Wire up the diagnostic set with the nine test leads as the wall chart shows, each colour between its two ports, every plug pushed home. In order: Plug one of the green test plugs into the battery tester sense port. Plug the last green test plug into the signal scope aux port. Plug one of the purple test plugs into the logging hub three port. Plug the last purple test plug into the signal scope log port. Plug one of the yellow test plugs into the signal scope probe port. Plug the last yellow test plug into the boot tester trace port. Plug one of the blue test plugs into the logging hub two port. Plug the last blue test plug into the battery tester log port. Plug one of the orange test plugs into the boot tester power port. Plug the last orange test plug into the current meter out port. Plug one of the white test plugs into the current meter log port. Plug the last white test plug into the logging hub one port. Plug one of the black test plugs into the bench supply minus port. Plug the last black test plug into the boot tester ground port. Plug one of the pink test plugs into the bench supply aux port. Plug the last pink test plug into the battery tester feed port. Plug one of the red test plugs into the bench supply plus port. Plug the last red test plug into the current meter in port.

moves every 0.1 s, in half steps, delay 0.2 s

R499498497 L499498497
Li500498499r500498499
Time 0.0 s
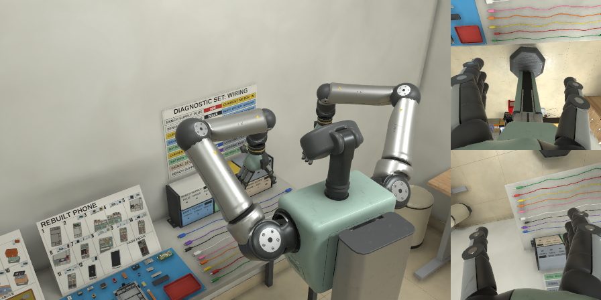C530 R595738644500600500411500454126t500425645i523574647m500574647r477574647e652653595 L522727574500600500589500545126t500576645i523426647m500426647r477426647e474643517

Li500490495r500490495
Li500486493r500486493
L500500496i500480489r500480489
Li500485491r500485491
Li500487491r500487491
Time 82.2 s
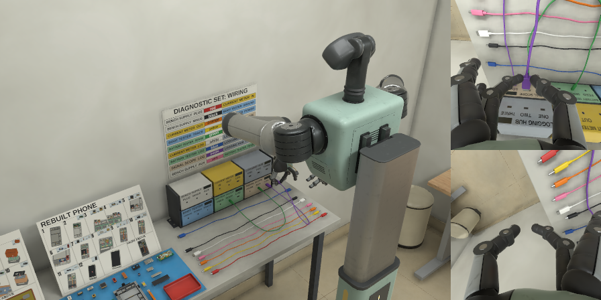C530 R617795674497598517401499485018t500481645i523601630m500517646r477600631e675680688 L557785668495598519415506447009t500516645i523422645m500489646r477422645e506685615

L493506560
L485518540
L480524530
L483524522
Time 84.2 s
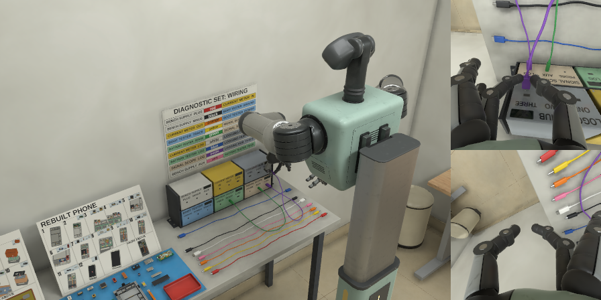C530 R616795674497598517401499485018t500481645i523601630m500517646r477600631e675680688 L553790693496598520415508448009t500516645i523422645m500489646r477422645e520688621

L492496504
L494498505
L494498505
L495498504
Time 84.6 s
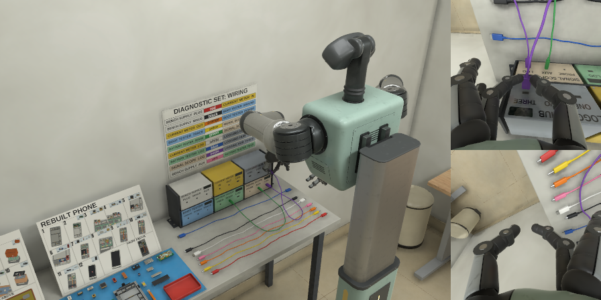C530 R616795674497598517401499485018t500481645i523601630m500517646r477600631e675680688 L551790694496598519415507448009t500515644i523422645m500489646r477422645e522687621

L493498503
L494498501
L494498501
R499498497 L496498502
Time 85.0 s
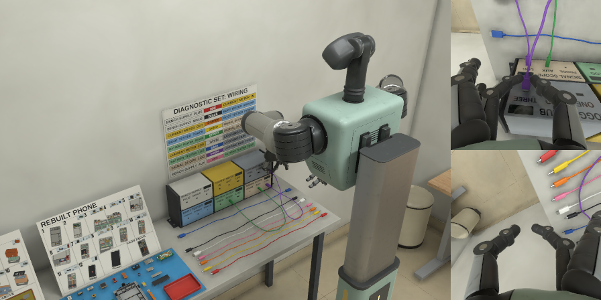C530 R616795674497598517401499485018t500481645i523601630m500517646r477600631e675680688 L550790695496598519415507449009t500515644i523422645m500489646r477422645e523687622

L496498502
hold
hold
L496496502
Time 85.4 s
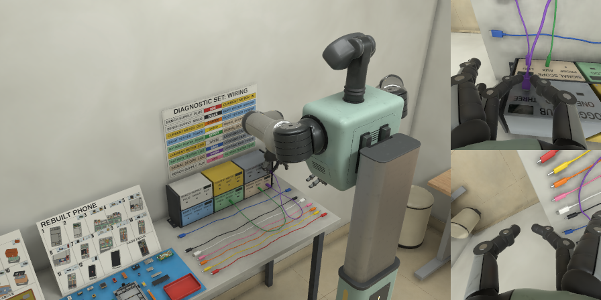C530 R616794674497598517401499485018t500481645i523601630m500517646r477600631e675680688 L550790696496598519415507449009t500515644i523422645m500489646r477422645e523687622

L495496504500502500500
L494496505
L493496507
L493498510502500501500
L492498512502502501500
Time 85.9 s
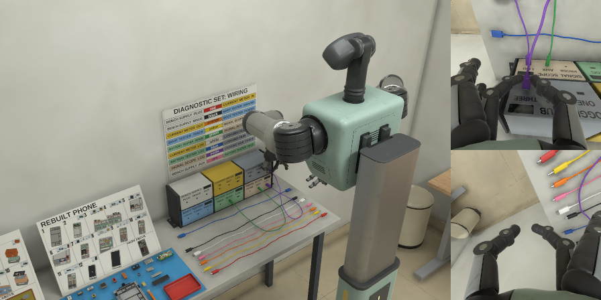C530 R616794673497598517401499485018t500481645i523601630m500517646r477600631e675680688 L550790696497598518414507449009t500516644i523422645m500489646r477422645e524687622

L490498510
L491496513
L491496513
L490496515
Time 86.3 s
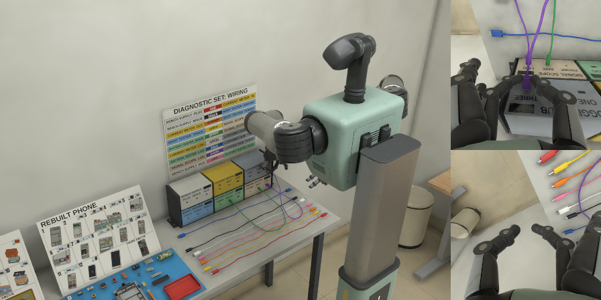C530 R616794673497598517401499485018t500481645i523601630m500517646r477600631e675680688 L550790696497598518414506450009t500516644i523422645m500489646r477422645e526687622

L492498512502502501500t500471484m500542470
hold
L493496507
hold
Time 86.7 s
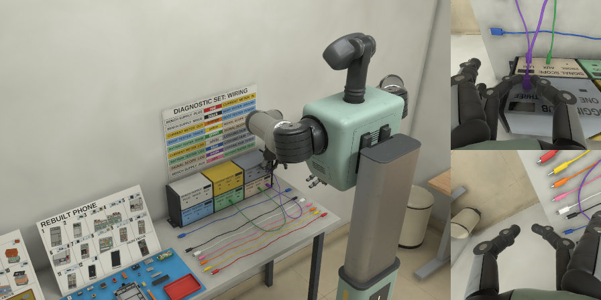C530 R616794674497598517401499485018t500481645i523601630m500517646r477600631e675680688 L549790697497598517413506450009t500516644i523422645m500489646r477422645e527687623

hold
R493504493498508499500 L497496501
R487510487497518501500 L501496496t500478489m500534479e493492500
R482514480497526501500 Lt500492497m500513495
R478516475497532501500 Lt500501500m500501500
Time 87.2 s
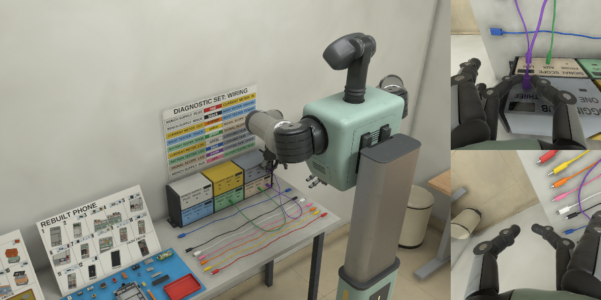C530 R616795673497599517401499488018t500481645i523601630m500517646r477600631e674681688 L549790697496598518413506451009t500515644i523422645m500489646r477422645e526687622

R478516473496534502500 Lm500499500
R479516474496534502500 L501496496t500501500
R479518474496534502500 L503488492m500500499
R478518473496534502500 L509476487t500502500m500498499
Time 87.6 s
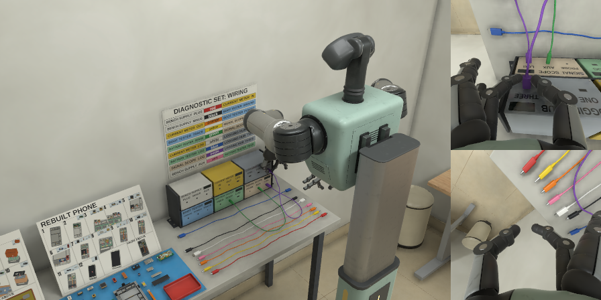C530 R611799669500599514401498510018t500481645i523601630m500517646r477600631e666686690 L550790697496598518413506451013t500518645i523422645m500487647r477422645e525686623

R476518474496534502500e466520501 L516462472t500505499i500492496m500493499r500492496
R479518474496534502500 L524452458t500502500i500484491m500497500r500486493
R479516474496534502500 L524450444501496498500i500483490m500498500r500482490
R478518473496534502500 L521458430499492497500t500498500i500485490r500484490
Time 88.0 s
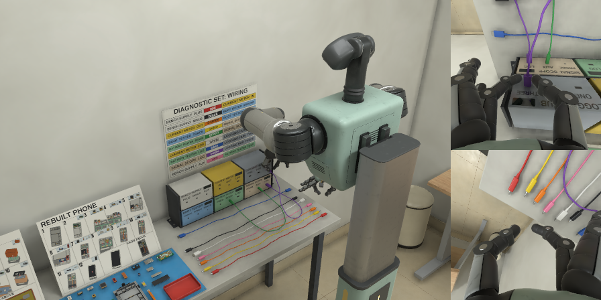C530 R607803663502599510407498536018t500481645i523601630m500517646r477600631e658691690 L552785695496598519413506451017t500519645i523421644m500485646r477421644e521683622

R476518474496536502500 L494482421497484498500i500489492r500489492
R478518473496534502500 L464506415497474498500r500494495e438506467
R476518474496532502500 L446520412497470498500i500496497r500496496
R479518474496528502500 L442522415498468496500
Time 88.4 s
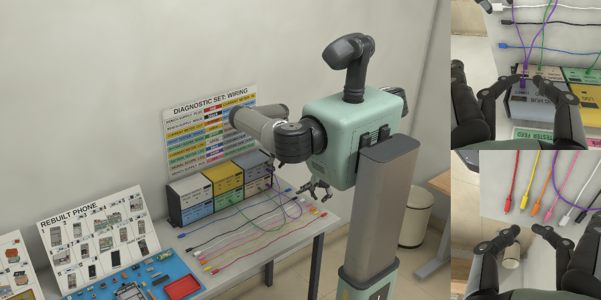C530 R602808657503600506422498563018t500481645i523601630m500517646r477600631e652698688 L553777678496598518418507443019t500519644i523400632m500483646r477401632e505681616

R481516478498522503500 L442518415498468496500r500498498
R486512481499516502500 L444514416497468498500i500499499
R492504490500510500500e487502498 L444510416497466498500r500497498e442510446
L442506415498466496500r500496496e442502439
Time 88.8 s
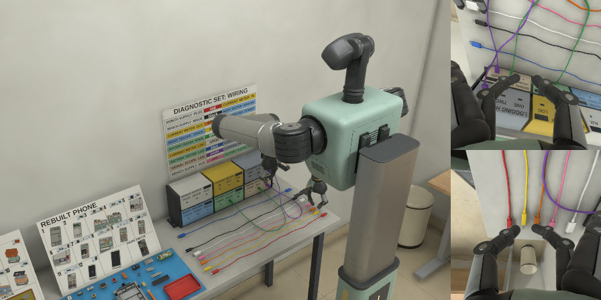C530 R597812652502600503436499576018t500481645i523601630m500517646r477600631e649703686 L540782660494599516435508425019t500519644i523399630m500483646r477401632e490685604

L442506415496466495500r500497497
R502500497 L440506413495464497500i500498498
L440504413497464498500
L442502415498466496500
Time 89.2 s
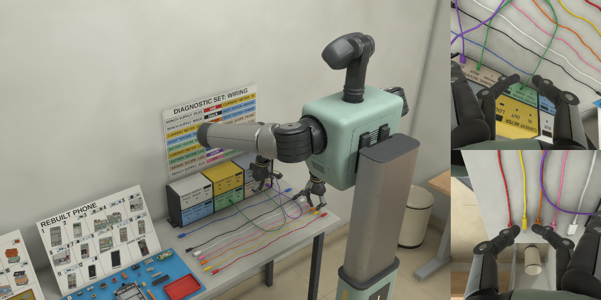C530 R596813652502600503438499578018t500481645i523601630m500517646r477600631e648702686 L529783644493599513454508412019t500519644i523399631m500483646r477398630e481685593

L443502417498466496500e457494420
L442504415497466498500e461490418
L443504417497466498500
L444504416497466498500
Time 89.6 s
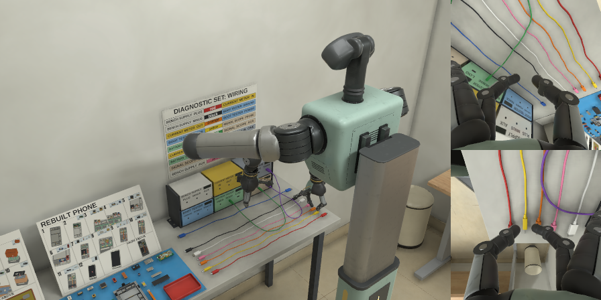C530 R597813652502600503438499578018t500481645i523601630m500517646r477600631e648703686 L514784623493599508483507402019t500519644i523399631m500483646r477397629e468685570

L443504417498466496500
L443504417498466496500
L444512418497466498500
L444522418497468498500e496488410
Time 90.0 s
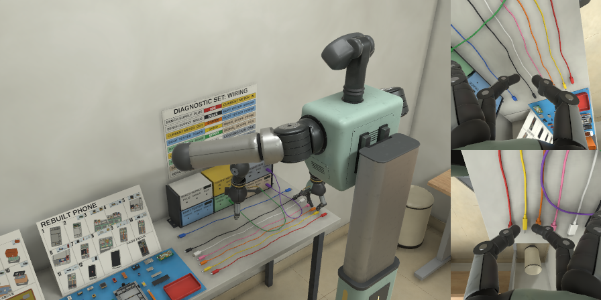C530 R597813652502600503438499578018t500481645i523601630m500517646r477600631e648703686 L503785607493600505506505400019t500519644i523399631m500483646r477397629e463684553

L448538424498474499500e500492418
L454550430498478499500e504500430
L455560435498480499500e507506447
L455564438500482500500
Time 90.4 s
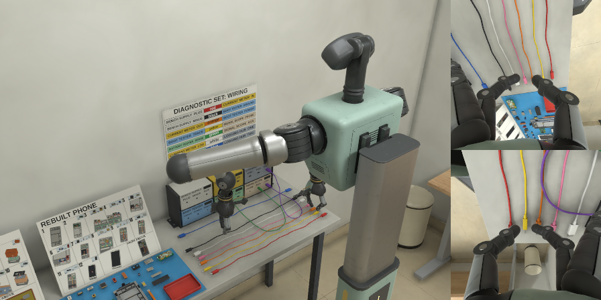C530 R596813651502600503438499578018t500481645i523601630m500517646r477600631e648703686 L489792588494600501531503405019t500519644i523399631m500483646r477397629e463682530

L462560443501484498500
L467552449501486498500
L475542459500488500500
L483530469500492500500
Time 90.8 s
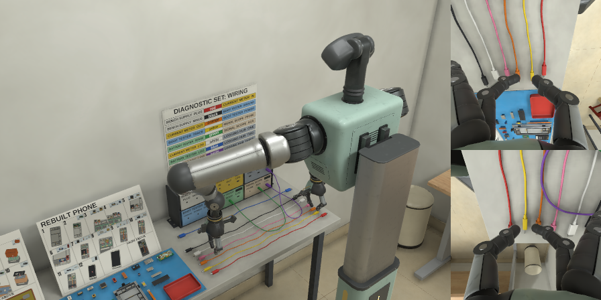C530 R596813652502600503438499578018t500481645i523601630m500517646r477600631e648703686 L481805576496600500542502409019t500519644i523399631m500483646r477397629e464683522

L491516484500496500500
hold
hold
hold
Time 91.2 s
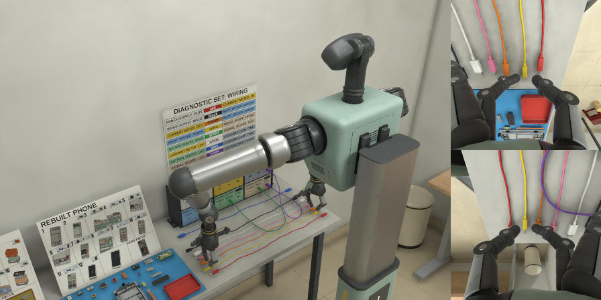C530 R596813652502600503438499578018t500481645i523601630m500517646r477600631e648703686 L476812569496600499548501412019t500519644i523399631m500483646r477397629e465685520

L501498498
hold
R504500501
hold
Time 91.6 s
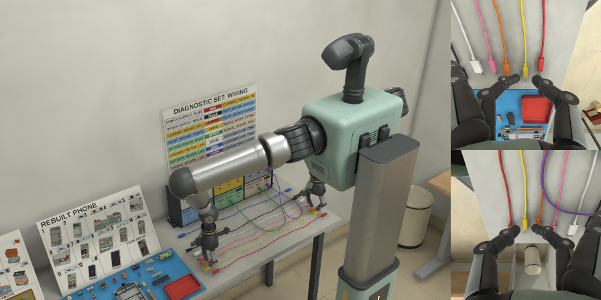C530 R596813652502600503438499578018t500481645i523601630m500517646r477600631e648703686 L476812569496600500548501412019t500519644i523399631m500483646r477397629e465685520

hold
hold
R504510501t500501500i500501499m500498500r500502498 L503508502
R507520500t500506498i500499500m500491497r500501499 L501520506
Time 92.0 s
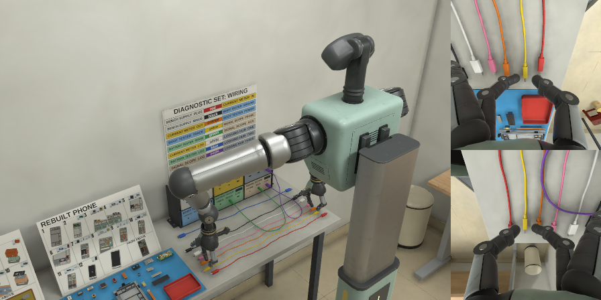C530 R597813652502600503438499578018t500481645i523601630m500517646r477600631e648703686 L476812569496600500548501412019t500519644i523399631m500483646r477397629e465685520

R507524500t500501500i500501499m500498500r500502498 L499524504500498500500
R504522501t500506498i500500499m500491497r500501499 L502522504
R503520499499502502500t500499501i500503498m500504502r500504496 L502518501
R501518498i500504496r500504496 L503516499
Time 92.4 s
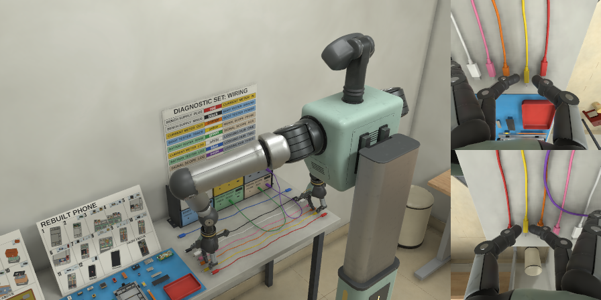C530 R598818652503600503438499578010t500484644i523599632m500512645r477599632e649705685 L475817571496600500549501413019t500519644i523399631m500483646r477397629e465688523

R503514499i500504496m500505502r500504496 L501514498
R502510501 L501510498
R503506499
Rt500499500m500501500 L503502499t500500501
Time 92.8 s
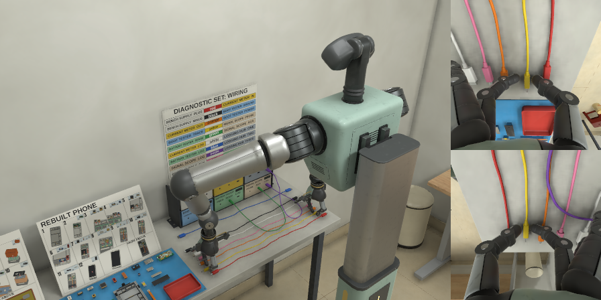C530 R598821652502600503438499579013t500484645i523602629m500515647r477599633e649707684 L476820570497600499549501413018t500519644i523399631m500483646r477397629e466690524

hold
Rt500498501 L502502501t500501501
Rt500500501m500499500 Lt500500501i500498498m500501500
Rt500503501m500495500 Lt500497501m500504501
R500502500
R500504500t500504500m500495500 Lt500496500i500498498m500505500
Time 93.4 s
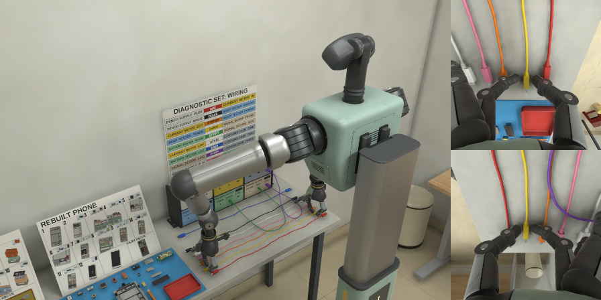C530 R598821652502600502438499579013t500484644i523602629m500515646r477599633e649707684 L476820570497600499549501413017t500518644i523399631m500483646r477397629e466690524

Rt500505500m500495500 L502504501t500495500m500506500
Rt500502499i500500501m500497498r500504497 Lt500495500m500506500
Rt500505498i500497503m500492496r500502499 Lm500506500
Rt500506497i500494505m500490495r500497502 Lt500499500m500503499
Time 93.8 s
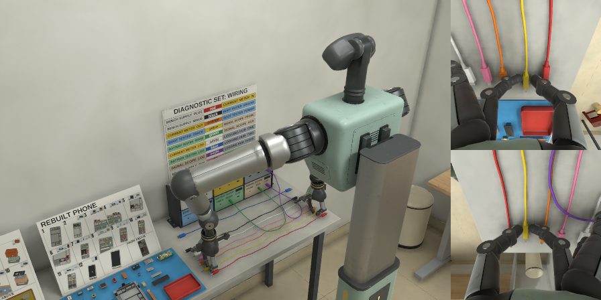C530 R598821652502600502438500579007t500486645i523602629m500511647r477599633e649707684 L476820570497600499549501413009t500515645i523400631m500488647r477397629e466690524

Ri500494505r500492506 Lt500496498i500499499m500507496r500503503
Ri500494505m500492497r500492506 Lt500494497i500503503m500510495r500506505
Ri500494505r500496503 Li500506505
Ri500493505r500499500 Lt500493498i500507506r500506505
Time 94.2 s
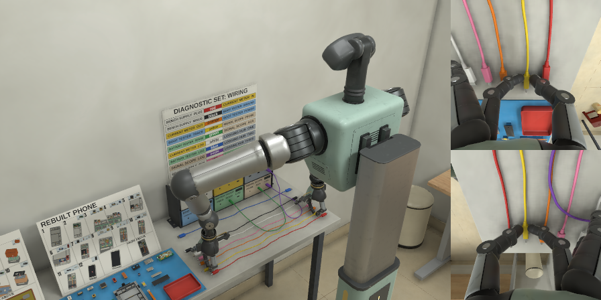C530 R598821652502600502438500579005t500487644i523597633m500510646r477592638e649707684 L476820570497600499549501413006t500514645i523401632m500490647r477398630e466690524

Ri500493505m500491497 Li500507505r500506505
Ri500493504r500501499 Li500505504r500507505
Ri500494504 Li500505503r500507505
Li500505503r500505504
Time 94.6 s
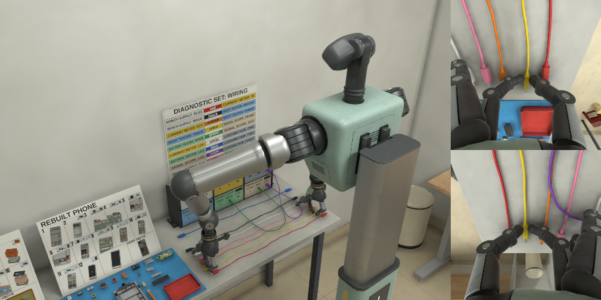C530 R598821652502600502438500579005t500487644i523590639m500510646r477586642e649707684 L476820570497600499549501413005t500514644i523408638m500491646r477405636e466690524

Ri500495503 Lr500506504
R500500500i500498501 L499502502i500504502r500503502
R500494500 L501494503i500504502r500501500
R500484500 L502484504
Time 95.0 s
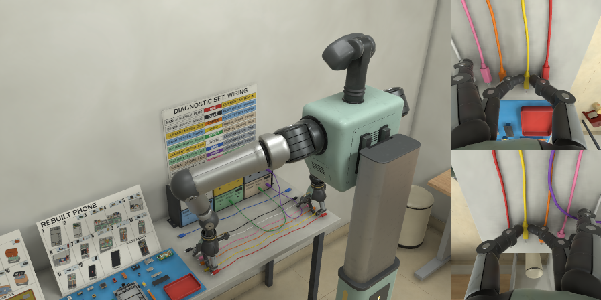C530 R598821652502600502438500579005t500487644i523585642m500510646r477585643e649707684 L476820570497600499549501413005t500514645i523413641m500491646r477411640e466690524

R499476497i500499500e494486508 L507472500i500504502r500496497e498484496
R503474492 L515470496
R512478482i500498501 L526478486500498500500
R521488476500502500500i500497501 L536490479499496502500i500503501
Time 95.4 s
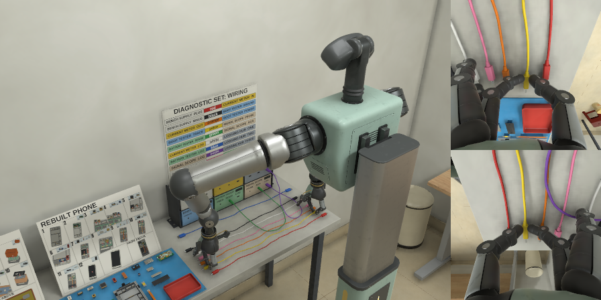C530 R597818652502600503438499579005t500487644i523583643m500510646r477585643e649705685 L476817571496600500549501413005t500514645i523417643m500491646r477417643e465688523

R524496475500504500500 L535498478499496502500
R521500480 L528502483500496500500
R512502489i500498501 L516500491i500502501
hold
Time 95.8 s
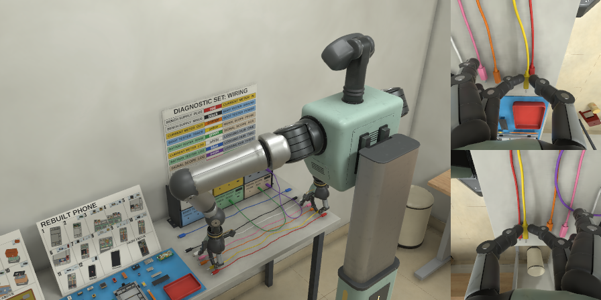C530 R600815647502600503440499580005t500487644i523580644m500510646r477585643e651705685 L482815567496600499551501414005t500514645i523421645m500490646r477417643e466687520

hold
hold
hold
hold
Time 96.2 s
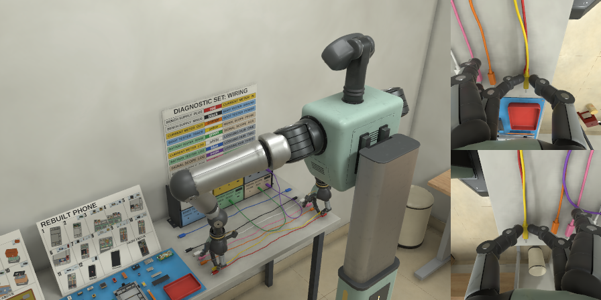C530 R602816646502600503440499580005t500487644i523578645m500510646r477585643e651705684 L484815566496600499552501415005t500514645i523423645m500490646r477417643e466687519

L504498501
hold
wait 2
L501506498497500501500i500499499m500508497
L501512498493500503500t500494498i500498499r500494496
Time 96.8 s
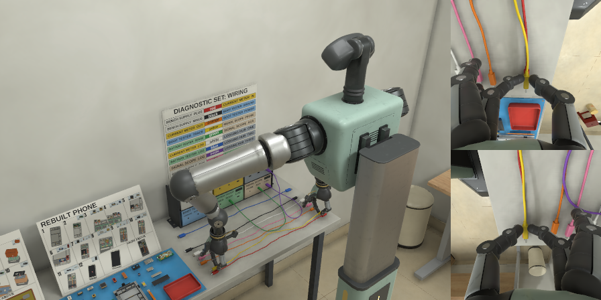C530 R602816646502600503440499580005t500487644i523578645m500510646r477585643e651705684 L484815566496600499552501415005t500514645i523423645m500490646r477417643e466687520

L501512498t500495498i500496498m500507498r500493495
L500508500i500496498
L503504499497500508500i500496498r500493495
L504502501494500515500i500496498m500507497r500493495
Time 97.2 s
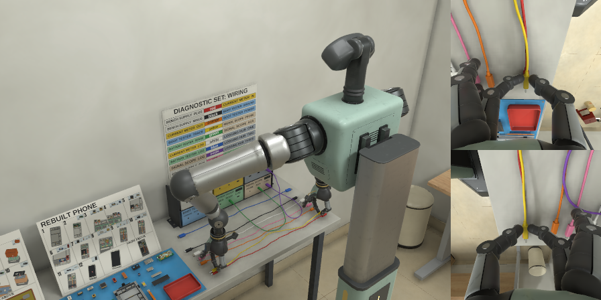C530 R602816646502600503440499580005t500487644i523578645m500510646r477585643e651705684 L484817566495600496552499415006t500513645i523421645m500490647r477416643e466689522

L504502501492500519500r500493495
L504502501492500519500i500497499r500493495
L504502501i500498499
L503502499499500504500m500506498
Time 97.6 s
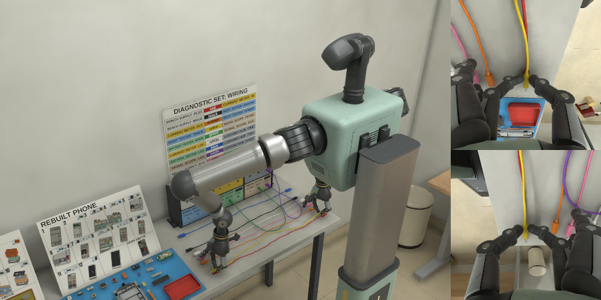C530 R602816646502600503440499580005t500487644i523578645m500510646r477585643e651705684 L484818566484598492552501415006t500513645i523416642m500490647r477413642e466693528

Li500499499
hold
hold
L503502499
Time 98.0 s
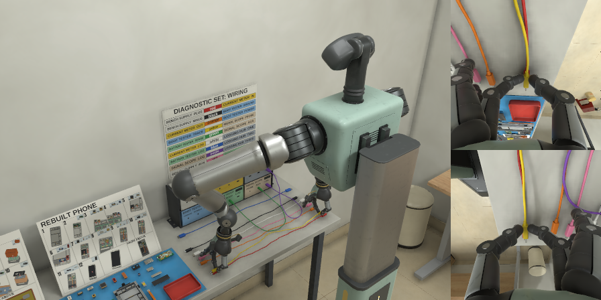C530 R602816646502600503440499580005t500487644i523578645m500510646r477585643e651705684 L484818566481598491552502415006t500513645i523415641m500490647r477412641e466693529

L503504499
hold
hold
hold
hold
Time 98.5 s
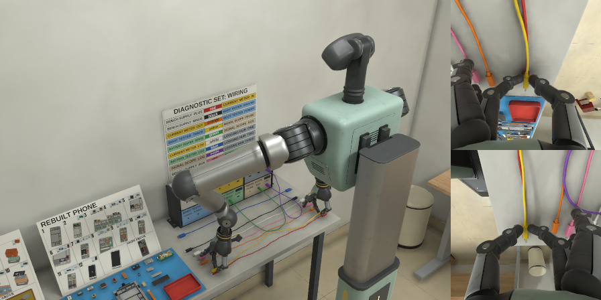C530 R602816646502600503440499580005t500487644i523578645m500510646r477585643e651705684 L484818566481598491552502415006t500513644i523414641m500490647r477412641e466693529

hold
hold
hold
hold
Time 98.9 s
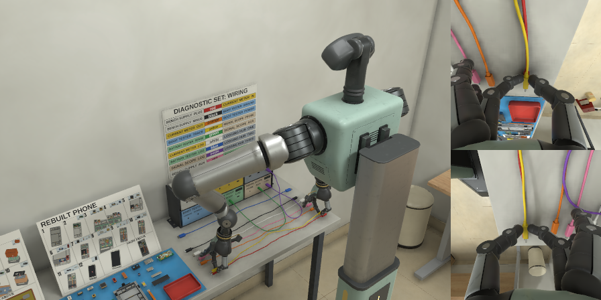C530 R602816646502600503440499580005t500487644i523578645m500510646r477585643e651705684 L484818566481598491552502415004t500512644i523414641m500490647r477412641e466694529

L501500498
hold
Rt500505499 L503496499
Rt500504499i500501499m500493497r500505497 L508486503e498494511
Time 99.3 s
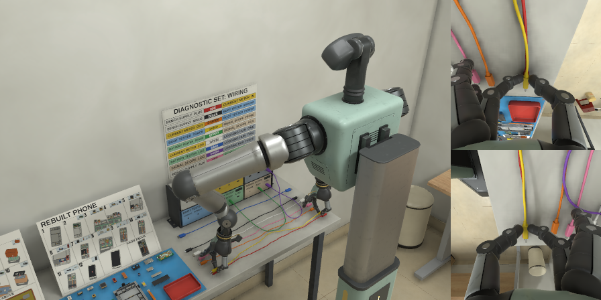C530 R602816646502600503440499580005t500487644i523578645m500510646r477585643e651705684 L484818566481598491552502415005t500513644i523414641m500490647r477412641e466693529

R506500502i500502499 L514480507
R516500508498500499500i500504498r500506496 L521480515
R521504515497502498500i500504498m500494497 L523486513
R517508511i500504498r500503498 L514492507
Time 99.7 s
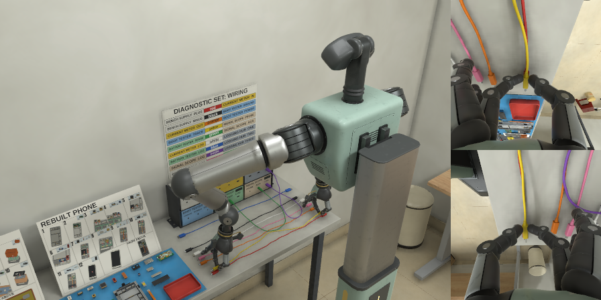C530 R603816647503600502440500580006t500486645i523580644m500510646r477589640e653705685 L487815568481598491552502414006t500513644i523414641m500489647r477412641e465693531

R511510505498500499500i500503498r500503498
R506510502i500503499m500494498r500504497
R501508498502500497500i500502499
R499504497510500492500i500502499 L501500498
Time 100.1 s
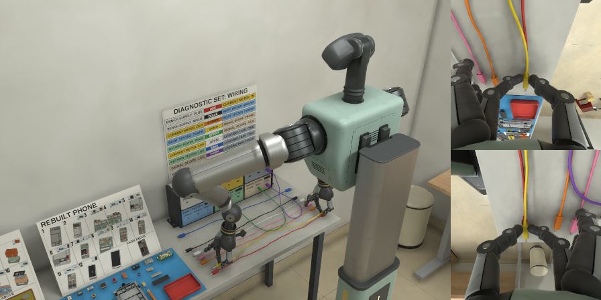C530 R605818649504600501440502580006t500486645i523584642m500510646r477591639e655705684 L488814569481598491552502415006t500513644i523414641m500489647r477412641e465693532

R499502497516500487500t500504499
R499502497518500484500e426520491
R498502499516500487500
hold
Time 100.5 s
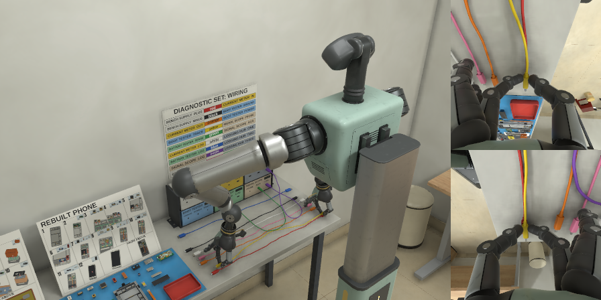C530 R605819648511599508440500580006t500487645i523585641m500510646r477590639e648707683 L488814569481598491552502415006t500513644i523414641m500489647r477412641e465693532

R503500499502500497500 Lt500497499m500508497r500495496
hold
hold
R501502498
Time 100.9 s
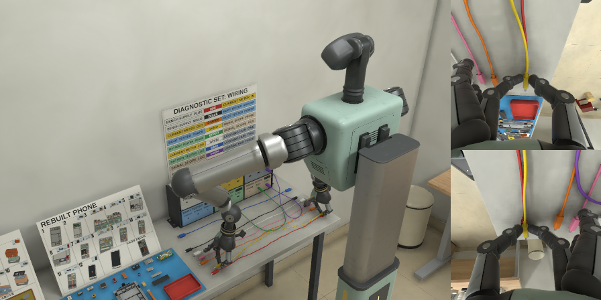C530 R605819648516598514440498580006t500486645i523586641m500510646r477590639e640710682 L488815569481598491552502414006t500513644i523414641m500489647r477412641e465693532

R501504498
hold
hold
Rt500506498i500502499m500491497r500504497 Lt500494498i500498499m500511495r500494496
R503500499500498500500t500513494m500481490 L503496499500502500500t500487494m500522488
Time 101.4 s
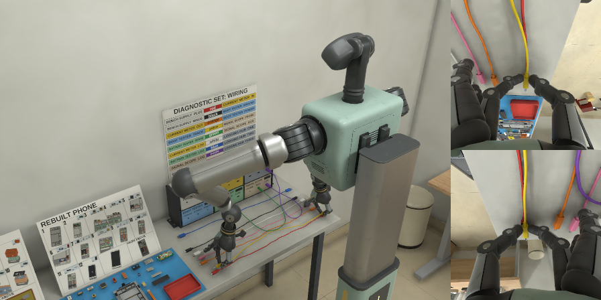C530 R605819648516598514440498580006t500486645i523586641m500510646r477590639e640710682 L488814569481598491552502415006t500513645i523414641m500490647r477412641e465693532

R501490498500492500500t500521489i500499500m500469482r500503498 L503488499500508500500t500479489i500501500m500533479r500496497
R501480498500484500500t500523487i500496502m500467478r500501500 L504480501500518500500t500477487i500505503m500535477r500500499
R502468497500474500500t500523488i500494503m500467479r500499501 L508472496498528499500i500506503r500502502
R506460492500468500500t500523488i500495503 L508466491498534499500t500478488i500505503r500505503
